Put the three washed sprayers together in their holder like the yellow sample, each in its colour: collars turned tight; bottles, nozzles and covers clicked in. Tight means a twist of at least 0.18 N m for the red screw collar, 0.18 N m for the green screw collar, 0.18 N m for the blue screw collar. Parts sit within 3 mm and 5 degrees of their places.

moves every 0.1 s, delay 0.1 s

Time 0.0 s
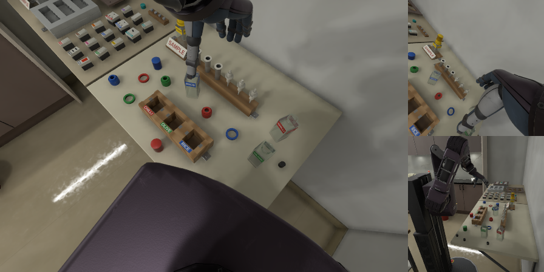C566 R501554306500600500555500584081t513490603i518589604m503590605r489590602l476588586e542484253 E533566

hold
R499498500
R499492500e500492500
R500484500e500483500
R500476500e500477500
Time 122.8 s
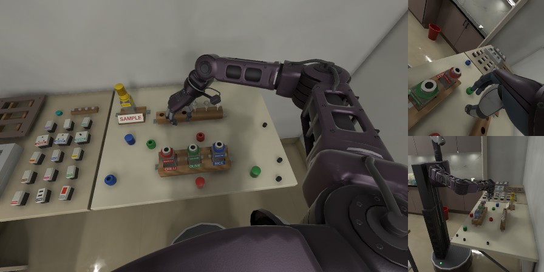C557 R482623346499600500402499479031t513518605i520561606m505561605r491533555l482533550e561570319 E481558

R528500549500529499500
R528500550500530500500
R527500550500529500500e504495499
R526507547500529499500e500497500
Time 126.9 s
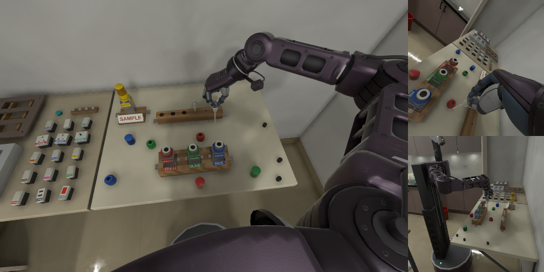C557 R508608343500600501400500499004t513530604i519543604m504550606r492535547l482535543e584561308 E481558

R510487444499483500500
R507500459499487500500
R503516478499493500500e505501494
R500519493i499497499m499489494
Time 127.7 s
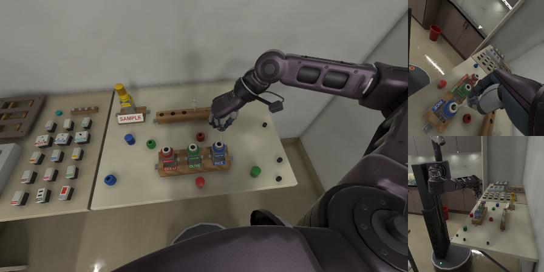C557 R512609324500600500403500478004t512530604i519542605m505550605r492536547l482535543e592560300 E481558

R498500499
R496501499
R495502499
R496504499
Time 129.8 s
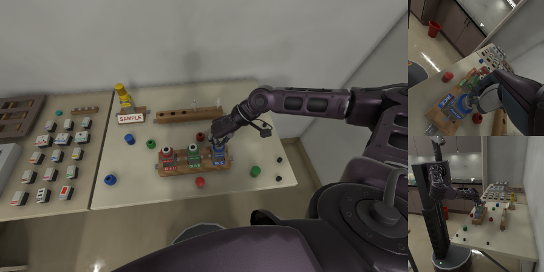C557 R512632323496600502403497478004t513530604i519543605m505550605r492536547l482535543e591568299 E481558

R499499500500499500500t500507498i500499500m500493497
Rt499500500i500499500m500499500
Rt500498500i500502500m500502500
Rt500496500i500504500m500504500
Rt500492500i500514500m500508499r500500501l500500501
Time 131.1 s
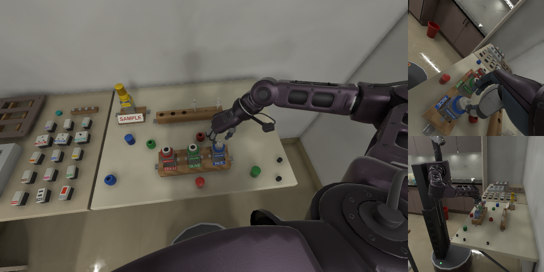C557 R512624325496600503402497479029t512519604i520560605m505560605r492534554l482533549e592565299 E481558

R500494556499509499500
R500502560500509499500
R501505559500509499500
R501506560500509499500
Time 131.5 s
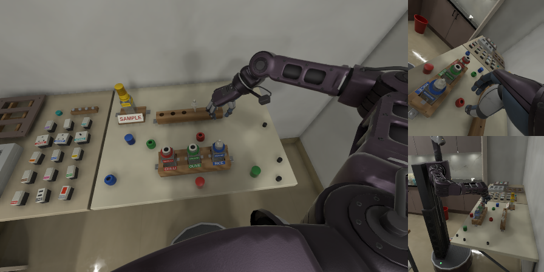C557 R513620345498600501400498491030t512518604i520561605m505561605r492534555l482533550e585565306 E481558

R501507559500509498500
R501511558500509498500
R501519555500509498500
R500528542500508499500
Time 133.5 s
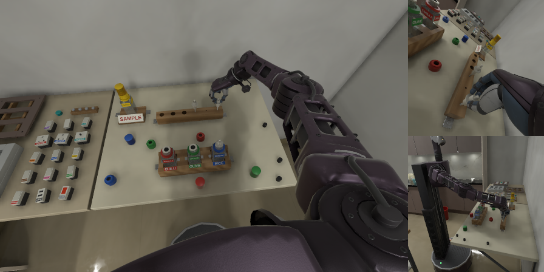C557 R514643381500600500401500511011t512527605i520551605m505550606r492534555l482533550e551579320 E481558

Ri500496501m500501500
Rt500501500i500495500
Rt500504499i500497499m500498499
Rt501511497i499495498m500495498r500500499l500500499
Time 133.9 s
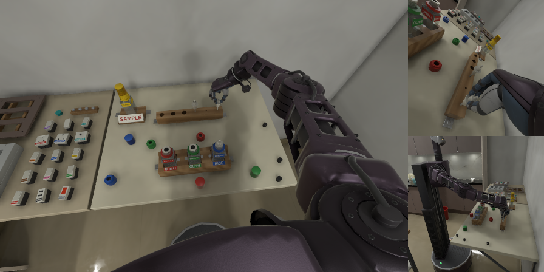C557 R515642381500600500401500511011t512525605i520547606m505551605r492534555l482533550e552579320 E481558

Rt502515495i499494497m500494497r500500497l500500498
Rt502512497i499495498
R499491499500499500500t502512496i499494498l501500498
R499476499500498500500t501512496r500500498l501500498
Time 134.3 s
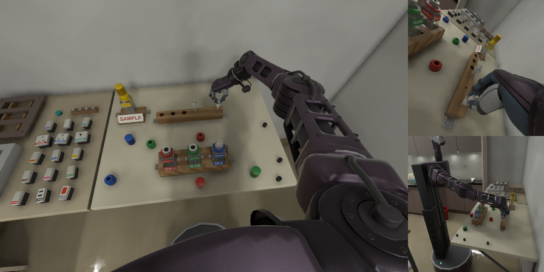C557 R515643381500600500401500511008t513528604i520546605m506550605r492534553l482533548e552579320 E481558

R499459499500495500500t501513496m499494498r500500498
R499447498500491500500i498494497r500500498l500500498
R496445490500489500500r500500498l500500498e515471502
R491450477500489500500t502514495i498493497m500493497r500500498
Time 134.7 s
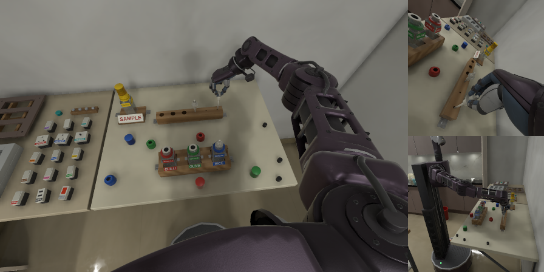C557 R514629381500600500400500504007t512529604i520546605m505550605r492533551l483533546e555572321 E481558

R486461462500488500500t502516494i498492497m500492496r500500498l500501498
R481471451500488500500r499501498
R479480446500488500500
R477484444499488500500l500501499
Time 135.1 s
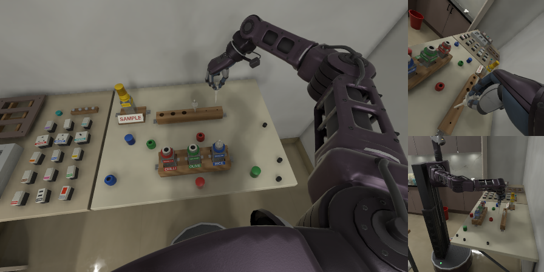C557 R510613369500600501401501488007t512529604i520546605m505550605r492534548l482533544e567564318 E481558

R477486444499488500500e515492493
R477486444499488500500
R477486443500488501500r500501499l500501499
R477486444500488501500
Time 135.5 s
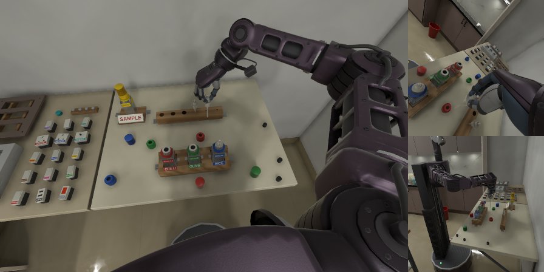C557 R501607347501600501404501472007t512529604i520546605m505550605r491534548l482534543e574561315 E481558

R477490445499488501500
R478497449499489500500
R483509461499491500500e495503503
R490521479e495507502
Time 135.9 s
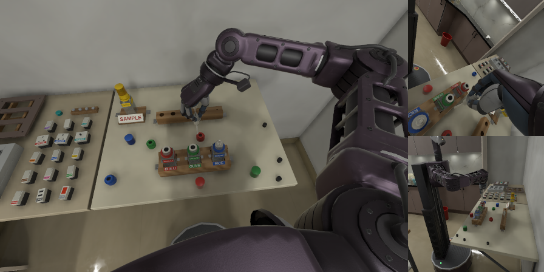C557 R492603326500600501410501457007t512529604i520546605m505550605r492535547l482535542e574560315 E481558

R497521493499498501500
R499512499
hold
R499500499
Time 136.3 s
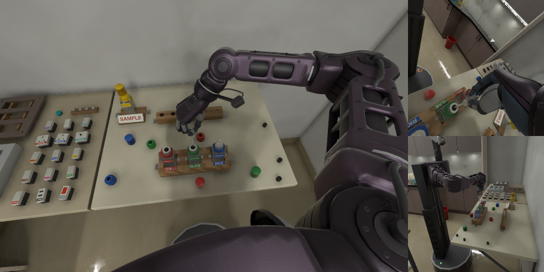C557 R490610321500600500412500453007t512529604i520546605m505550605r492535547l482535542e572563315 E481558

hold
R499500499
R498501499
R497502499
R497503499
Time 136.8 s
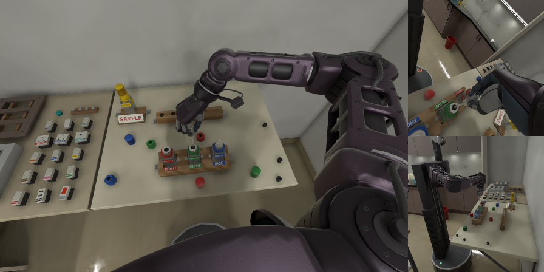C557 R490610321500600500412500453007t512529604i520546605m505550605r492535547l482535542e572563315 E481558

R498505499
R499506498
R499505498m500491496r500501500
R499503499
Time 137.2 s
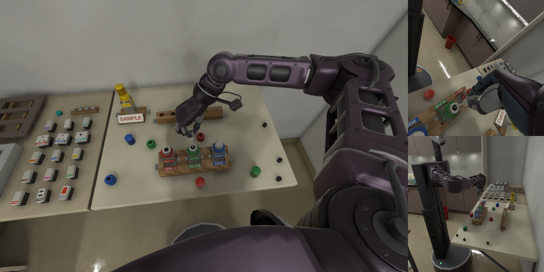C557 R489612321500600500412500453007t512529604i520546605m505550605r492535547l482535542e572564316 E481558

hold
hold
hold
R500514499
R501528500
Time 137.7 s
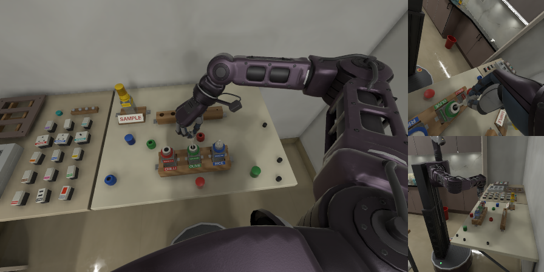C557 R489613321500600500412500453007t512529604i520546605m506550605r492536547l482535542e572564316 E481558

R501537500500500501500
R500536500
R500531499
R500522499
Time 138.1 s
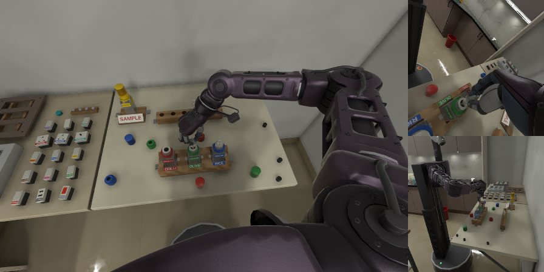C557 R490626321499600500412499453007t512529604i520546605m506550605r492536547l482535542e571571315 E481558

R500512499
hold
hold
hold
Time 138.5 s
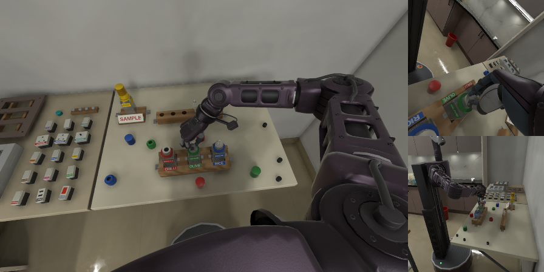C557 R490632321499600500412499453007t512529604i520546605m506550605r492536547l482535542e571574314 E481558

R499500499500499500500t501508498i499496499m499495498
Rt500501500i500499500m500499500
Rt500498500i500502500m500502500
R499499499t500496500i500504500m501504500
Rt500493500i500510500m500507500r500500501l500499501
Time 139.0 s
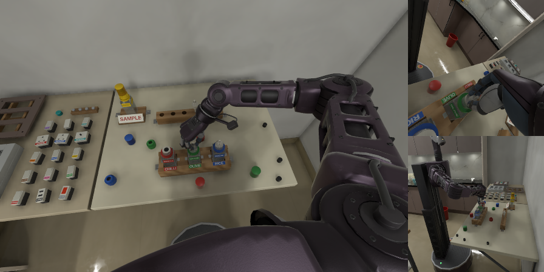C557 R490632321499600500412499452010t512527604i520548605m506551605r492536547l482535542e570574314 E481558

Ri500510500m500507500r500497503l500498504
Rt501497500i500507500m499503500r500498505l500499503
Ri500502500r500499503l501498503
R499491499500501500500t500497500i500503500m500503500r500500502l501499504e503492501
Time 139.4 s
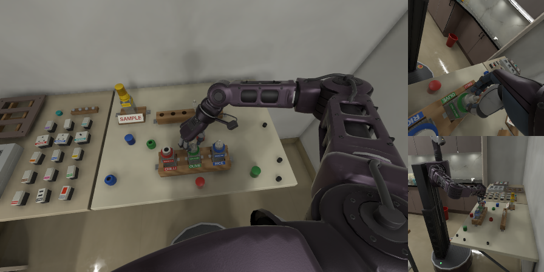C557 R490632321499600500412499452024t512521604i520557605m505558605r492534551l482534545e570574314 E481558

R499476500500503500500t500497500i500503500r500500502
R499468511500507500500
R499469530500511500500r500500502
R499480546500514499500r500500502l500500501
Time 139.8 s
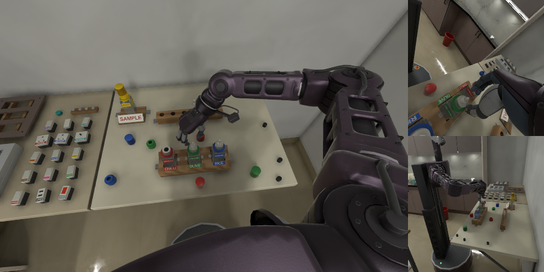C557 R490622326499600500408499460030t512519604i520560605m506561605r492534553l482533549e572568315 E481558

R498493555500516499500
R497502558500516499500r500500502e482499509
R498505560501516500500e480501509
R498506559501515500500e475502510
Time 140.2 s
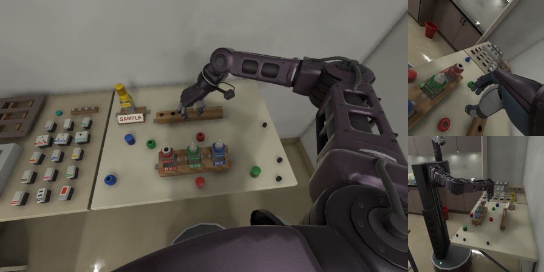C557 R489620346499600499402499478030t512518604i520560605m506561605r492534555l482532550e567568317 E481558

R498506559501515499500
R498511557501516499500
R497519554501516499500
R498528541501513499500
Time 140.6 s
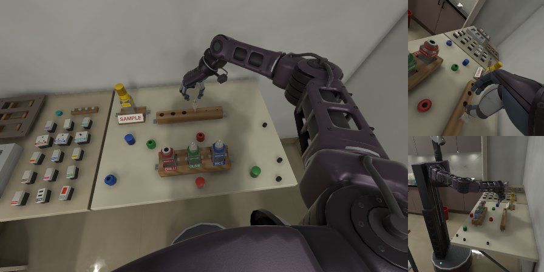C557 R489624370500600499400500499030t512518604i520560605m506561605r492534556l482532550e555569321 E481558

R499534522501509499500
R500530508501506499500
R500517501
hold
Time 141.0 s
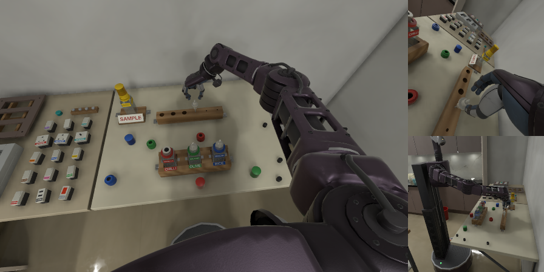C557 R489636379501600499401501512030t512518604i520560605m506561605r492534556l482532550e543576322 E481558

R499500498501500500500
hold
hold
R500507499t500505500i500494500m500495500
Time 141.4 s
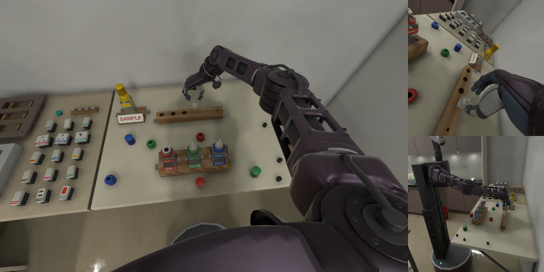C557 R489636379501600500401501512030t512518604i520560605m506561605r492534556l482532550e543576322 E481558

R500515499
R499517499t500505500i500494500m500495500
R499512499t500504500i500494500m500495500
R499506499t500504500i500494500m500495500
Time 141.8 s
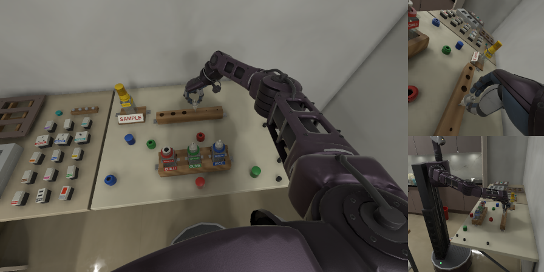C557 R489641379500600500401500512019t513523604i520554606m506556605r492534556l482532550e540579322 E481558

R500502499t500504500i500494500m500495500
Rt500504500i500494500m500495500
Rt500504500i500494500m500495500
Rt500499500i500498499m500494500
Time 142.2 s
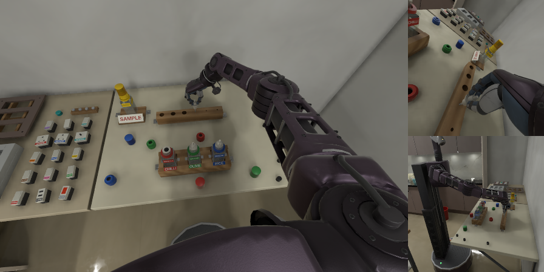C557 R489642379500600500401500512010t513526605i520548606m506550606r492534556l482532550e539580321 E481558

Rt501507498i499496498m500497498r500500499
R500500499500499500500t502515495i498494497m499496497r500500498l500501498
Rt502519493i498493497m499496496r500500497l501500498
R499499498t501514496i499494498m499496498l501500498
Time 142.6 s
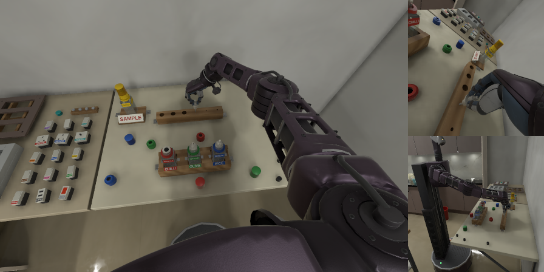C557 R489643379500600500401500511008t513527604i520546605m505549605r492534554l482533549e539580321 E481558

Rm500495498r500500498l501500498
Rt501512496r500500498
Ri498492497m500493497r500500498l500500498
R500491499501499500500t501513496r500500498l500500498
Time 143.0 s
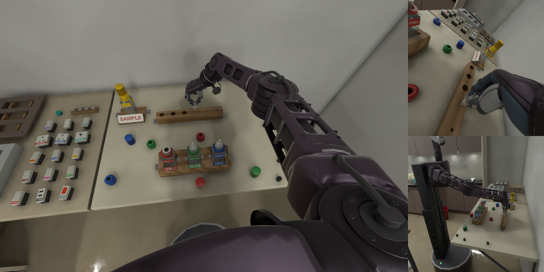C557 R489643379500600500401500511007t513529604i521547606m505549605r492534552l483533547e539580321 E481558

R500476499501497500500r500500498
R500459499500493500500r500500498l500500498e510477506
R499447498500488500500r500501498l500501498e504470508
R497443492500485500500
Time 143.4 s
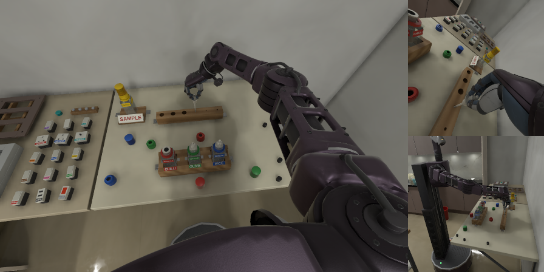C557 R489631379500600500400500504007t513528604i520546605m505549605r492533549l482533544e542575323 E481558

R492445480500483500500t501515495i498492497
R488455467500483500500t502517493i498491496m500492496r500501499l500501499
R484467455500483500500
R481477448499483500500
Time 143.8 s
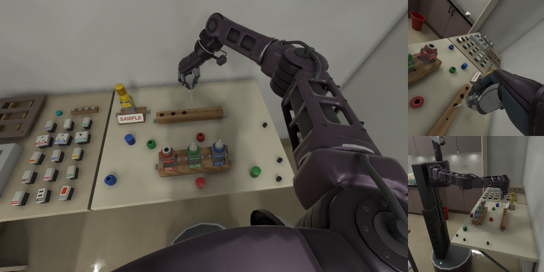C557 R486612370500600501402500481007t512529604i521546605m506549605r492535548l482534543e547565324 E481558

R480484444499483500500r499501499e512493499
R479487442499483500500e509492499
R479489442499483500500
R479489442499483500500
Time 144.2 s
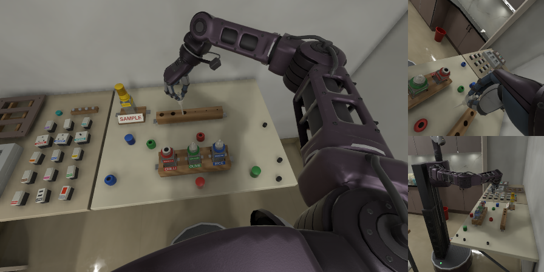C557 R478605349500600501409501459006t512529604i521546605m506549605r491536547l482535543e552561323 E481558

R478489442499483501500
R479493444499484501500
R480501447499484500500
R485512460499487500500
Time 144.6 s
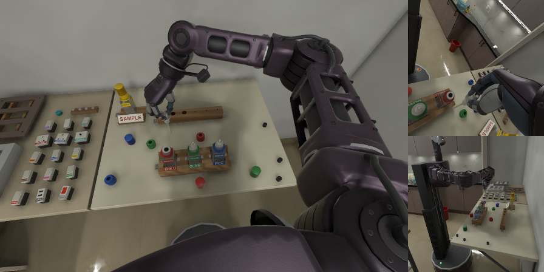C557 R470602327500600501421500439006t512529604i521546605m506549605r491536547l482535542e551561324 E481558

R492522478500492500500t502514495i497493497m499493496r500501500e493510500
R497522493t502511497i497494498m499494497e499509499
Re501506499
R499503499
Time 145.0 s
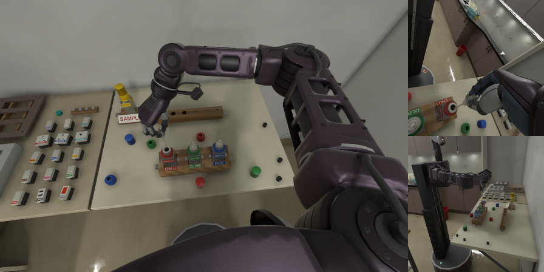C557 R467609319500600501427501432007t513528604i520547605m505549605r491536547l482535542e547564324 E481558

Rt502512496
hold
Rt501513495i499492497
R501501497
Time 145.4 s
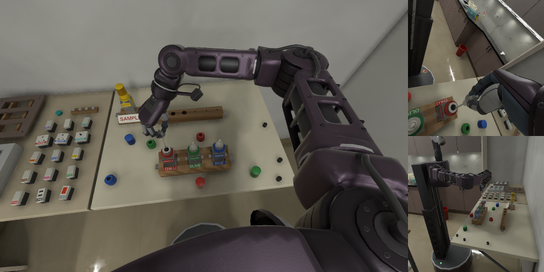C557 R467609319500600501427500432007t513528604i520547606m505549605r491536547l482535542e547565324 E481558

R502502495t501514495
R501503495
R500504497i498492497
R499506499t501514495m500493497
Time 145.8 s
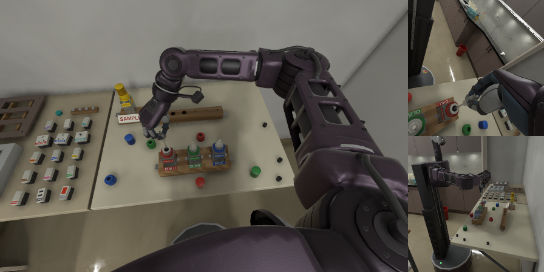C557 R468610318500600501427500432007t513528604i520547606m505549605r491536547l482535542e548565324 E481558

R499506499
R499505499
hold
hold
